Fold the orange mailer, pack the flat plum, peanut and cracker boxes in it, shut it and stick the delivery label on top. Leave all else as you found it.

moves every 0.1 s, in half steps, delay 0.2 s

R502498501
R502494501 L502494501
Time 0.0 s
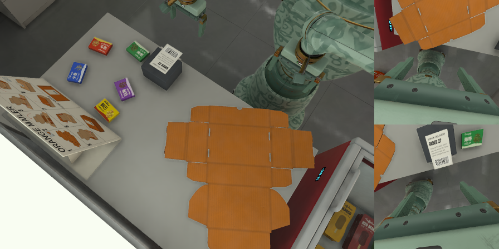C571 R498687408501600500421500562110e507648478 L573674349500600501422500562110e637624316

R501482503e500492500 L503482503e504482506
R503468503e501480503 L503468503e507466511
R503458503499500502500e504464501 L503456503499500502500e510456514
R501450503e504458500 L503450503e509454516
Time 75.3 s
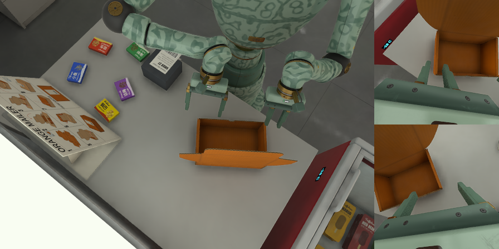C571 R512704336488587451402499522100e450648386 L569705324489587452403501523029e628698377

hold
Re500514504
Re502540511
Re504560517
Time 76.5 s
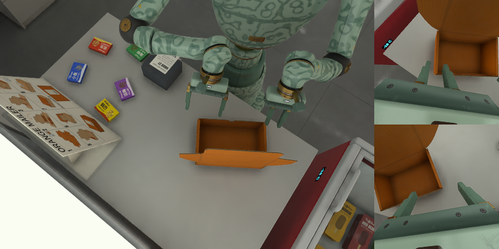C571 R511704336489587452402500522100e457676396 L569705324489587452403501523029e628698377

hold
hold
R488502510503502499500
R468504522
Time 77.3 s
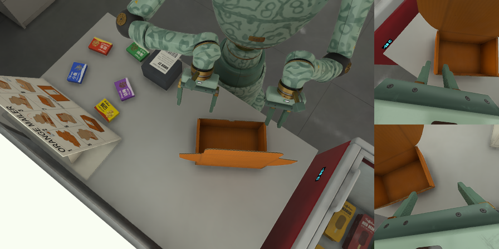C571 R500706343489589456403500524100e447674406 L569705324489587452403501523029e628698377

R411510561512504496500
R411508561512504496500
R412508563512504496500
R414508564511504498500
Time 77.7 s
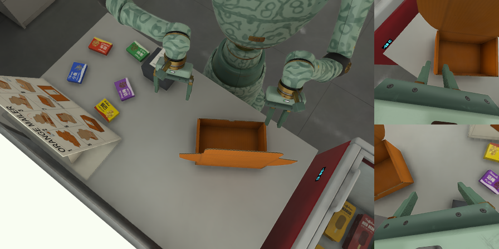C571 R480708356491593464404501527100e434660427 L569705324489587452403501523029e628698377

R415506566511506498500
R417506567512506496500
R417506567512504496500
R418506570510504495500
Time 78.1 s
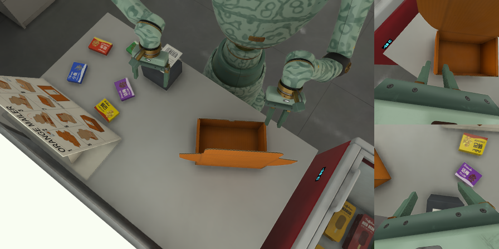C571 R463710369492595471405501530100e428642440 L569705324489587452403501523029e628698377

R418508572510504495500
R421508573512504496500
R424510572512504496500
R425514574512504496500e516464519
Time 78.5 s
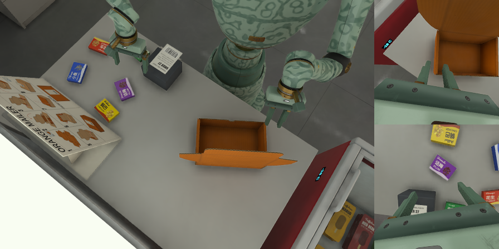C571 R443712387495598481406501533100e432612452 L569705324489587452403501523029e628698377

R426516577512504496500e513474522
R428518578511504498500e509486516
R432522579511504498500
R434522578512504496500
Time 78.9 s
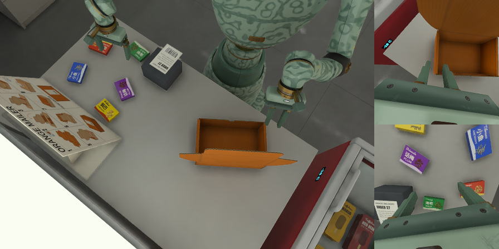C571 R426715403497599489407501537100e435606456 L569705324489587452403501523029e628698377

R434524578512504496500
R440526576510502497500
R455520558507502498500
R473512537506502500500
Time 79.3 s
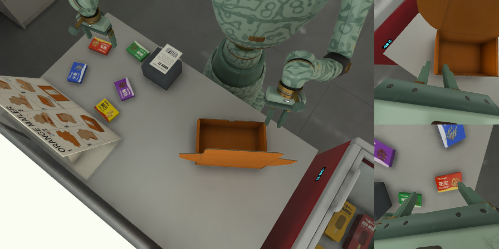C571 R412721420500600497408501540100e435608459 L569705324489587452403501523029e628698377

R489504517
R496500505
hold
hold
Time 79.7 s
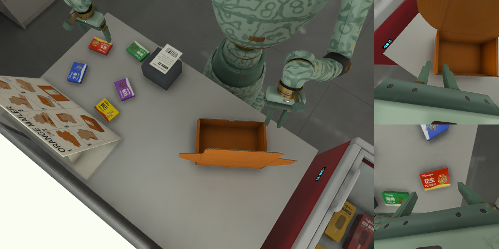C571 R408722425500600500409500541100e435610459 L569705324489587452403501523029e628698377

R500514496
R499532491
R497548490
R496558492
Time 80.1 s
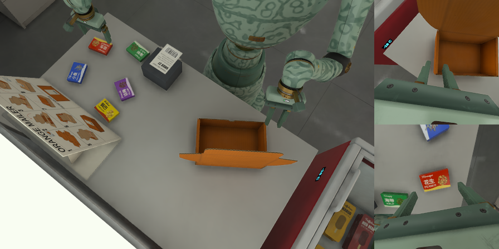C571 R408726424500600500409500541100e433612458 L569705324489587452403501523029e628698377

R498550495
R498536499
R499518502
R502504501
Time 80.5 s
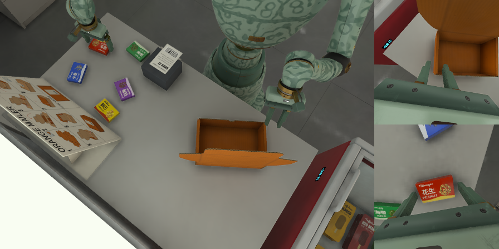C571 R407737423500600500409500541100e431621454 L569705324489587452403501523029e628698377

hold
R500498500500500500497
R500498500500500500496
hold
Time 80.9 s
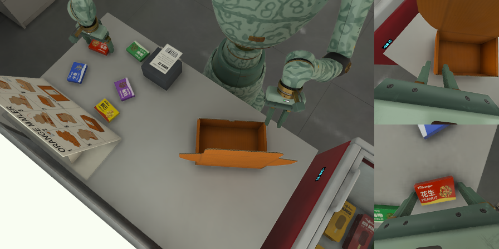C571 R407738423500600500409500541100e430621454 L569705324489587452403501523029e628698377

R500498500500500500497
hold
R500500500500500500497
hold
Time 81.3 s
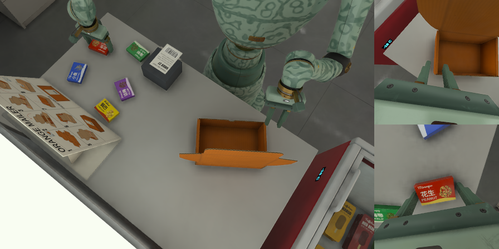C571 R407737423500600500409500541093e431621454 L569705324489587452403501523029e628698377

R502500501500500500497
hold
R500498500500500500497
hold
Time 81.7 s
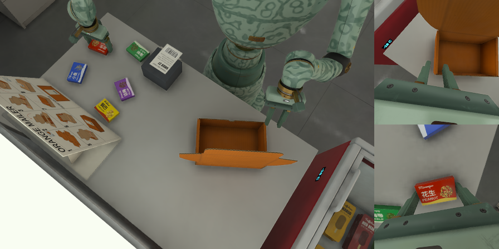C571 R407738423500600500409500541087e430622454 L569705324489587452403501523029e628698377

R500498500500500500497
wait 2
R499500502500500500496
R499500502500500500509
hold
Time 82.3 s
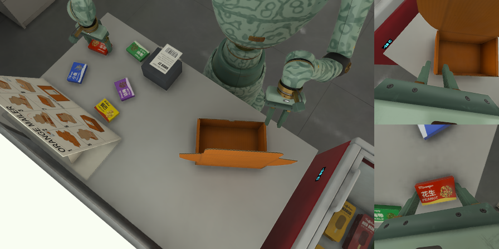C571 R407737423500600500409500541083e430621454 L569705324489587452403501523029e628698377

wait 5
R502498501
hold
R500498500
R500498500
hold
R500496500
R500482500
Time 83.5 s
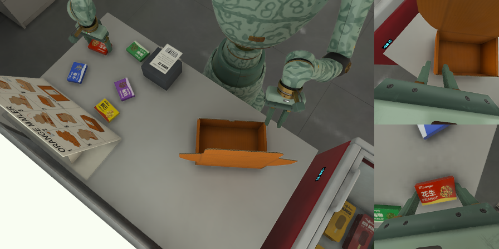C571 R407737423500600500409500541084e431621454 L569705324489587452403501523029e628698377

R501468496500498500500
R509460476500492500500
R515458448500486500500
R520470424500480500500
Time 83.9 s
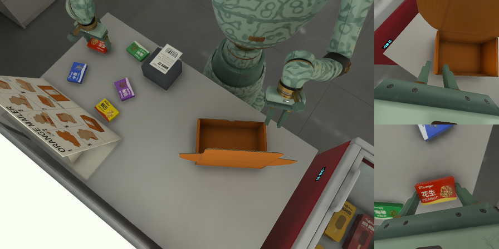C571 R407733422500600500408500539084e431617455 L569705324489587452403501523029e628698377

R524486408500476500500
R528492402500474500500
R532490403498472499500
R538488405498470499500
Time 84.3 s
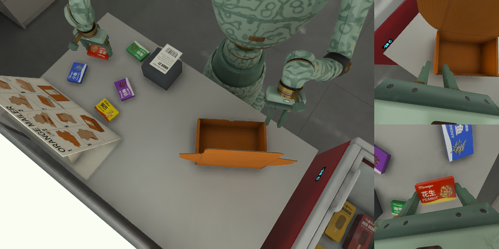C571 R412727404500600501403500524084e430622451 L569705324489587452403501523029e628698377

R543486409500470500500
R552486413500470500500
R557484417497470501500
R561482423499468502500
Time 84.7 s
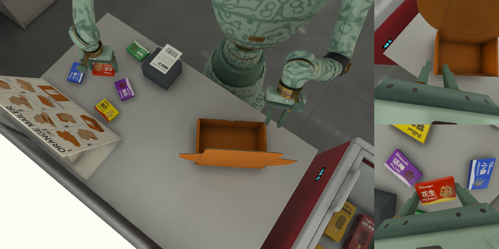C571 R421725384500600501400500501084e428635444 L569705324489587452403501523029e628698377

R567480425500468500500
R570478428500468500500e509554448
R574478434500468500500e512542440
R579478438500468500500e516542440
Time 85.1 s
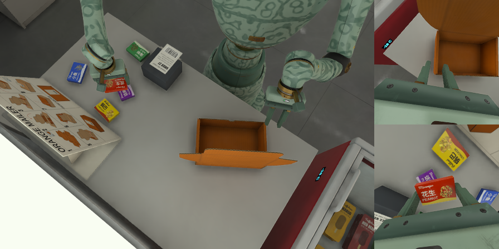C571 R435721366500600500403500476084e429648434 L569705324489587452403501523029e628698377

R584480442500468500500e519540437
R586480447500468500500
R587478450500468500500
R588480454498468499500
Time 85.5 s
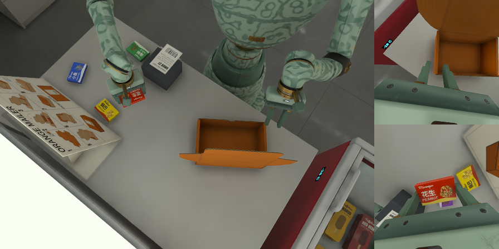C571 R453716353500600500412500453084e434656420 L569705324489587452403501523029e628698377

R589482457498468499500
R593484458500468500500
R594484461500468500500
R594486461500468500500
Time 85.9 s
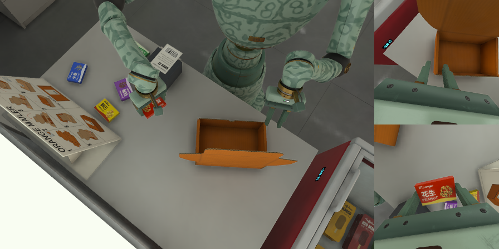C571 R472712342500600500426500433084e441661405 L569705324489587452403501523029e628698377

R593488462500470500500
R595492463498470499500
R596494466499468497500e565514441
R596496466500468500500e571514443
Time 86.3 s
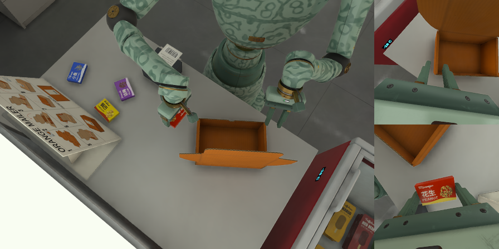C571 R493710333500600500444500417084e453663390 L569705324489587452403501523029e628698377

R595498463500470500500e574510445
R595502463498470499500e578508450
R593506462498468499500e583508456
R591508464498470499500e587508462
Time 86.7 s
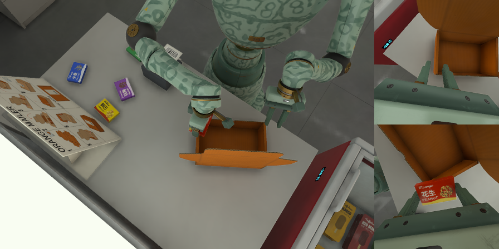C571 R515710325500600501466501406084e470665377 L569705324489587452403501523029e628698377

R585510466498472499500
R563508475498478499500
R540506485498486499500
R517502494498494499500
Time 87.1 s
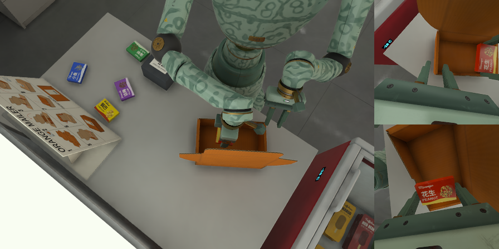C571 R534712318500600501488501401084e488666370 L569705324489587452403501523029e628698377

hold
R498498499
hold
R500502500
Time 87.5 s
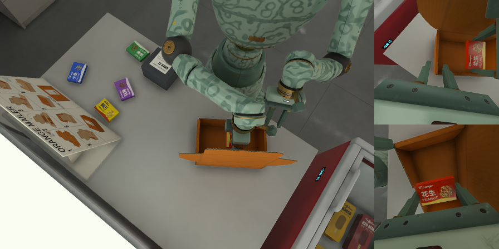C571 R538712316500600500493500400084e490666370 L569705324489587452403501523029e628698377

R500516500
R499534497
R500558496
R498576493500502500500
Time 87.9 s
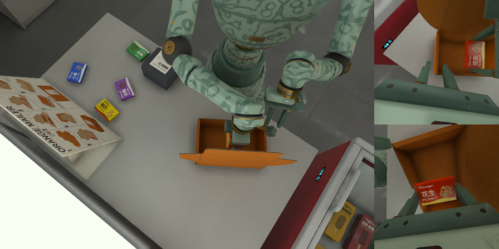C571 R537715316500600500493500400084e491668370 L569705324489587452403501523029e628698377

R500574494
R500560496
R501544498
R499532502
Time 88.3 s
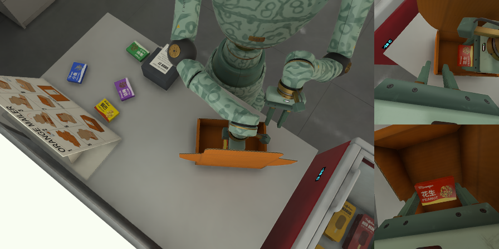C571 R537728314500600501492501400084e494673372 L569705324489587452403501523029e628698377

R499514502
R500504500500500500510
R500498500500500500506
hold
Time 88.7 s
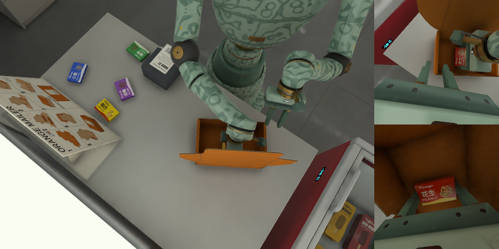C571 R537736314500600500492500400084e496675373 L569705324489587452403501523029e628698377

hold
hold
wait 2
R499484502
R501464503
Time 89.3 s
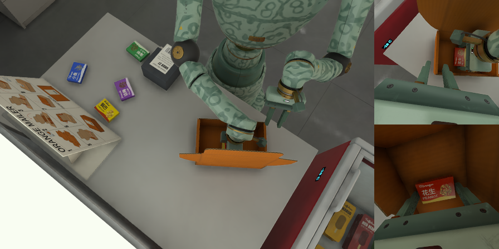C571 R537736314500600500492500400090e496675373 L569705324489587452403501523029e628698377

R502438501
R497416501
R483410506500496500500
R465418514502492501500
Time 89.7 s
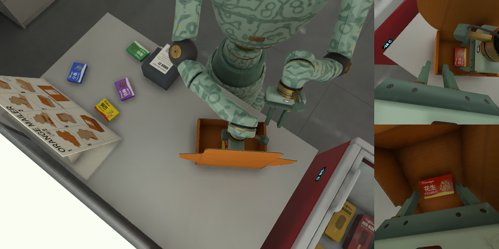C571 R537728314500600500492500400090e494673372 L569705324489587452403501523029e628698377

R439448526502486501500
R416476537500482500503
R404492541502480501500
R402498540502478501500
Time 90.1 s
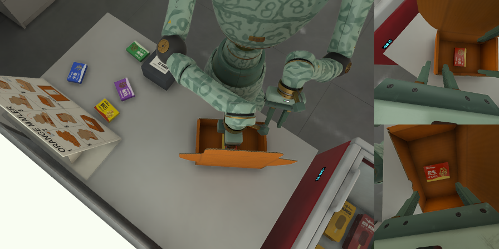C571 R527711318500600499500499400091e478667374 L569705324489587452403501523029e628698377

R402502538503478499500e425510551
R403504536502480501500e432510556
R400508537502480501500e438506558
R401508535502478501503e443504560
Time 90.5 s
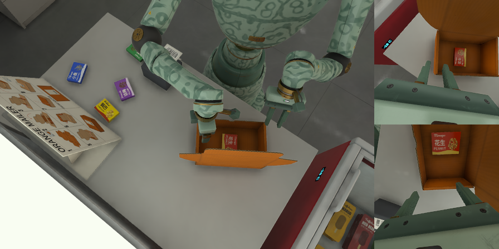C571 R506711326500600500516500401093e461669385 L569705324489587452403501523029e628698377

R402510534502478501500
R403512532500480500500
R403514532500480500500
R403514532502480501500
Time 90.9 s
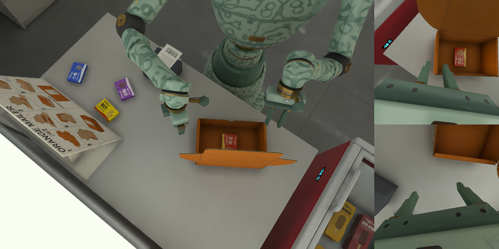C571 R484713334500600500532500405096e449670399 L569705324489587452403501523029e628698377

R401516529499480502500
R402516527499480502503
R404514528500480500500e479498545
R402514527500478500500
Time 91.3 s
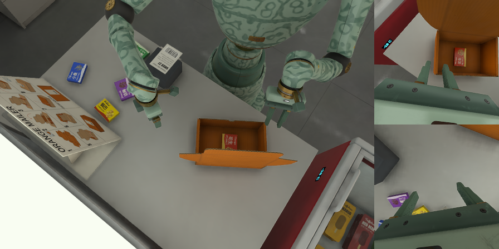C571 R462717340500600500546500411096e442668411 L569705324489587452403501523029e628698377

R402516527502478501500
R402514527501480503500
R405512526499480502500
R410510524500480500500
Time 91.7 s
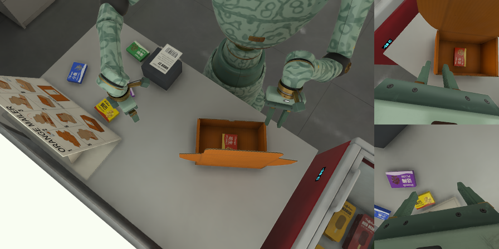C571 R440720346501600501560500420099e438667419 L569705324489587452403501523029e628698377

R432508517500486500500
R457506512499492502500
R481502506499496502500
hold
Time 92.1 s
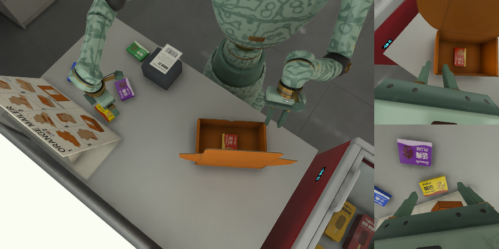C571 R424722350501600500569500427099e437666421 L569705324489587452403501523029e628698377

R500498500
hold
R500502500
R499514497500498500500
R498530495
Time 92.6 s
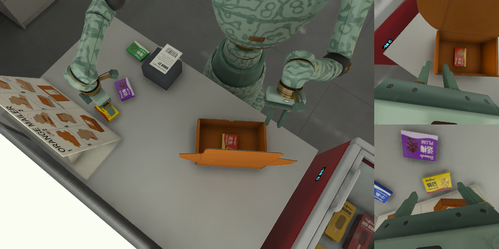C571 R421723351500600500570500428099e437666421 L569705324489587452403501523029e628698377

R496546494
R498558495500498500500
R499552497
R501536498499500502500
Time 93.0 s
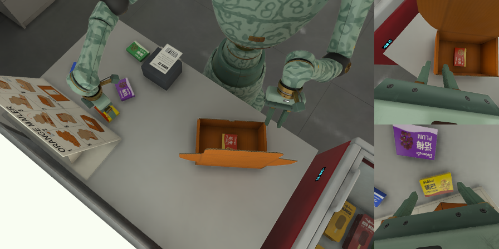C571 R420732350501600501571500430099e440670418 L569705324489587452403501523029e628698377

R500518500
hold
R500498500
R500498500500500500497
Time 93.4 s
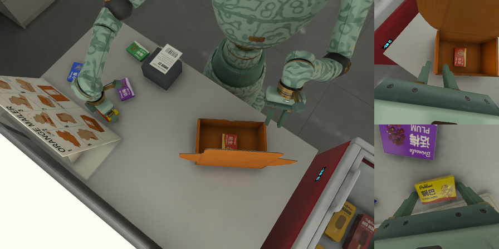C571 R420738349500600500571500430099e441672417 L569705324489587452403501523029e628698377

hold
R502498501500500500497
hold
R499498502500500500497
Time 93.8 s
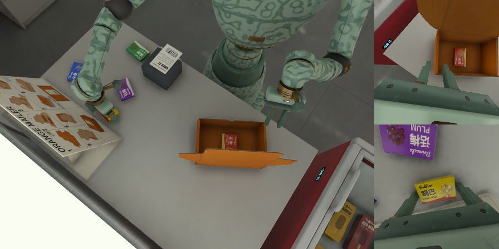C571 R420737349500600500571500430093e442672417 L569705324489587452403501523029e628698377

hold
R500500500500500500497
hold
R500498500500500500497
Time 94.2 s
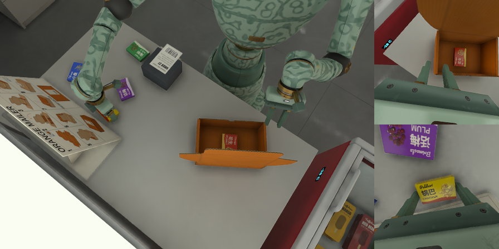C571 R420737349500600501571500430087e441672417 L569705324489587452403501523029e628698377

hold
hold
hold
R502482501500500500497
R507464498500502500496
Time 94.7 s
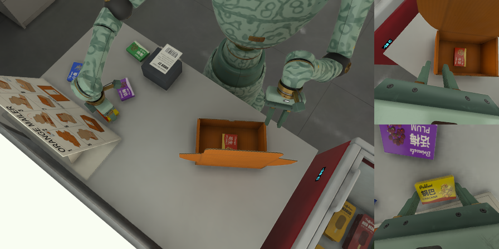C571 R420737349500600501571500430084e442672417 L569705324489587452403501523029e628698377

R530454490500508500500
R559456479500514500500
R583468473500520500500
R597478470500522500496
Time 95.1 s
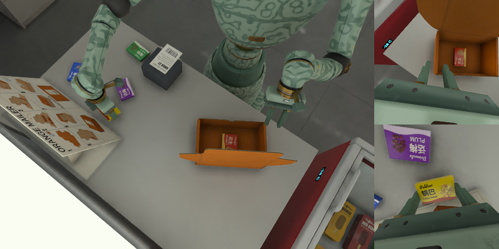C571 R427729347500600500567500426082e440670418 L569705324489587452403501523029e628698377

R602478468500524500509
R603476470501524498500
R602474472499524497500
R600470473498524499500e524508460
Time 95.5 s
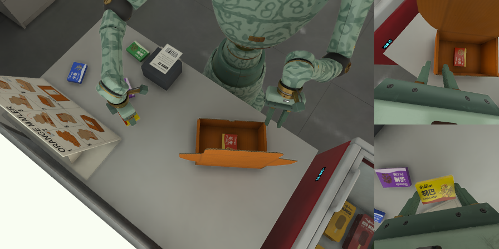C571 R446724341499600500554501416082e442671414 L569705324489587452403501523029e628698377

R600468473500524500500
R602470474501524498500
R602470474501524498500
R602470474500524500500
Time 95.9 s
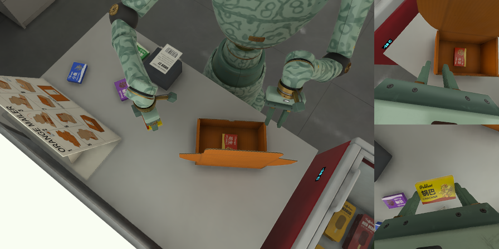C571 R468718335500600500538500408083e447672405 L569705324489587452403501523029e628698377

R600474472500524500500
R601478470498524499500
R602482468498526499500e559496441
R601488465501526498500
